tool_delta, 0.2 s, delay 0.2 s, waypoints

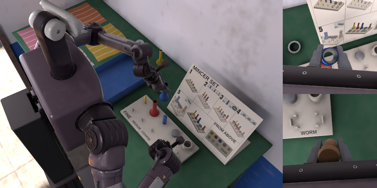R 111 1134 484, 27 94 21, 62 0 -79, 32. L 111 1046 816, 55 82 16, 28 0 -96, 28. Base. Camera 1267, -1 80 60, 100 1 0

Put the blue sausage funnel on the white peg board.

R500500500500501501494 L473567505501500499495 B499500500
